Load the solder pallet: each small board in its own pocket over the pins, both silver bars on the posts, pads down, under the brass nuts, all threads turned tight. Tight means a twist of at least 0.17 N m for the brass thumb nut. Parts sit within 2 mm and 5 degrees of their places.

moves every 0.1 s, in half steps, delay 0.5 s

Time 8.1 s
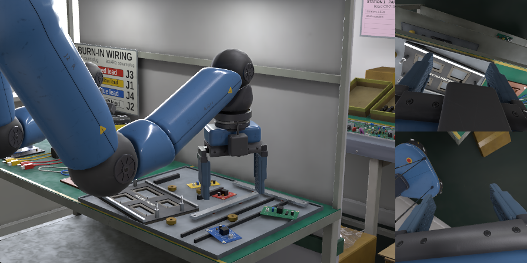C514 R512596514503600504598497521094e461562454 L432614606501600501423501563094e398572535

hold
B502501502
B506504507
B511509514
L502502504 B517514521
B522518527
B526521533
B529524537
B531526540
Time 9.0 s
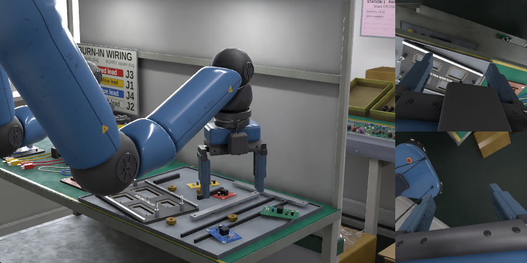C514 R512596518503600505597496523094e462562458 L430613609502600501421501562094e398572538

B532527542
B533528543
B533527543
B532526541
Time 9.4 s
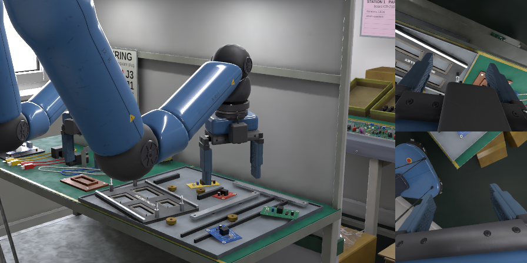C514 R513596543502600505595497532094e469562477 L422614625501600501416501554094e397572551

B530525539
B528523535
B524520531
B519516525
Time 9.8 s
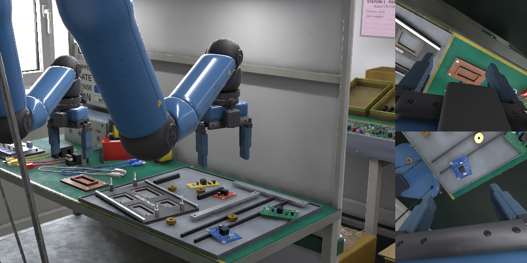C514 R510596575502600505590497544094e475562505 L409614645501600501409501542094e394572568

B514511519
B509507512
hold
hold
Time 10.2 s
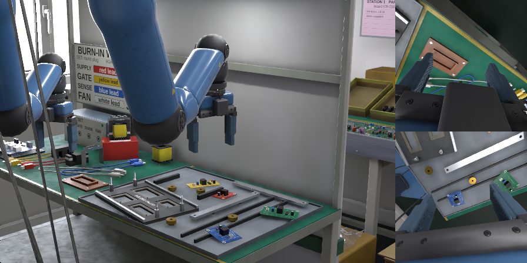C514 R504596603501600505584497554094e477562528 L396614661501600501405501532094e390572582

hold
hold
hold
hold
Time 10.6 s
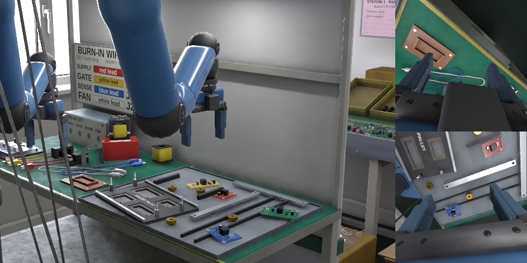C514 R501596612501600505582497557094e477562536 L391614665501600501404501528094e388572586

R505514486501500501460 L524504497500508500460
R509530463506500505460 L552506490501516499460
R516546440513498512460 L580508480504528498460
R520558424519498517500 L601510475508542497500
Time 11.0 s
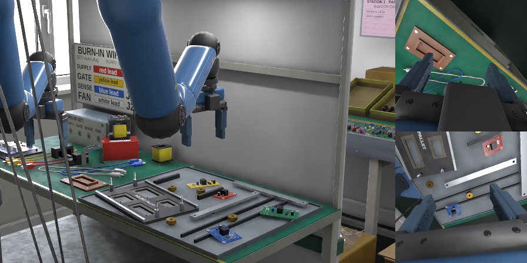C514 R501596611501600505582496557094e477562536 L391614664501600501404501528094e388572586

R518562422527498524460 L610512473510556495500
R515558430533498529460 L612512477510570495460
R515556433534498531500 L608514481513582498460
R515558433533496529500 L604516483515592498500
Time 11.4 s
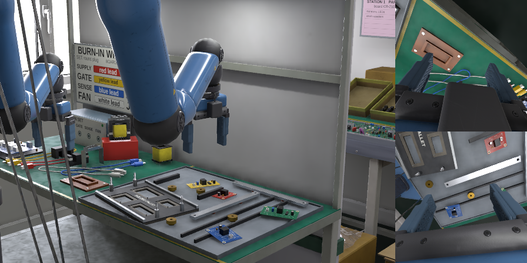C514 R503602604496599510582497558086e477567527 L401615663502600502408501540094e389573584

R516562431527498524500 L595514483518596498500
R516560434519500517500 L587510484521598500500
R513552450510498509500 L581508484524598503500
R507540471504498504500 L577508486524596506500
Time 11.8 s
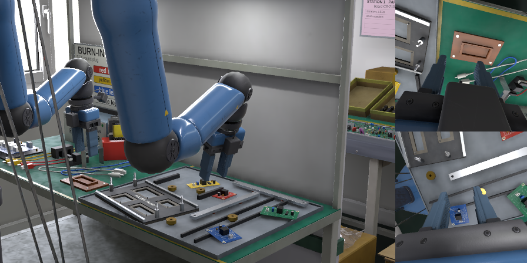C514 R507617585473590535581501559031e473573506 L429619657507599509447496585029e392573580

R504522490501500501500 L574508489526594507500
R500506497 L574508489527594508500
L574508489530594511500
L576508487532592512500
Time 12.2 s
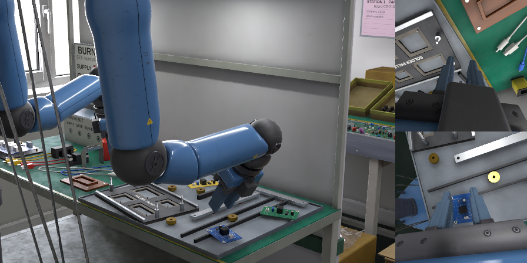C514 R510628574463581545580503560031e469574498 L446621654514598516510482598025e393573579

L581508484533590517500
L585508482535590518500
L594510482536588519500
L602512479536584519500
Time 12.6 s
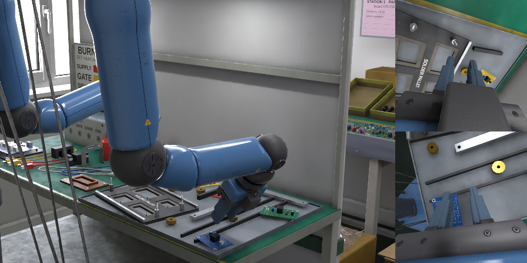C514 R510631572462580546580503560031e469574498 L462623651521595524573468561025e396573579

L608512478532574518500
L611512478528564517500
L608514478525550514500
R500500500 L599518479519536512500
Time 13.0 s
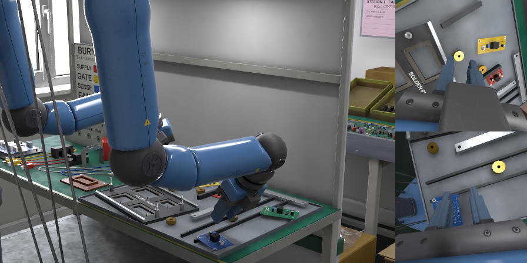C514 R510631572462580546580503560031e469574498 L482625648528591532596473492025e402572580

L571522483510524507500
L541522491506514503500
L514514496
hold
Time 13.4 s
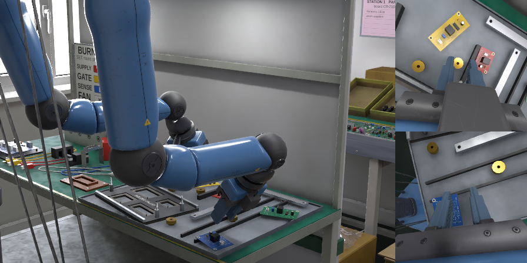C514 R510631572462580546580503560031e469574498 L506628643533587537582493443025e416568584

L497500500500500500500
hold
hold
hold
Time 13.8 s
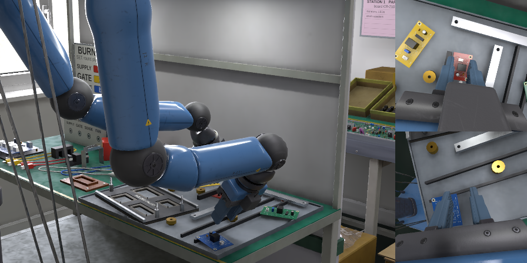C514 R511631572462580546580503560031e469574498 L517633640535586538574500433025e425564586

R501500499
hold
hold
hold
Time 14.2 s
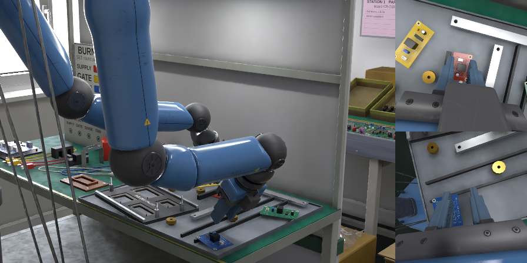C514 R510631572462580546580503560031e469574498 L517633640535586538574500432025e425564586

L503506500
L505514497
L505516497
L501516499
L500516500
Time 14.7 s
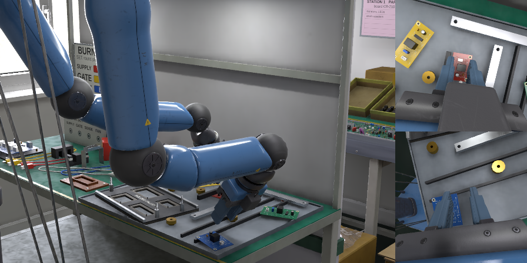C514 R511631572462580546580503560031e469574498 L517633640535586538574500433025e425564586

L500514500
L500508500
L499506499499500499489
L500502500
